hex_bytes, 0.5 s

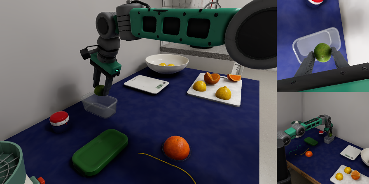R -158 278 555, -30 93 22, -75 -38 54, 48. Camera 388, -1 47 88, 100 2 0

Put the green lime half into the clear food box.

89A6EFB257FD84B75D9BC
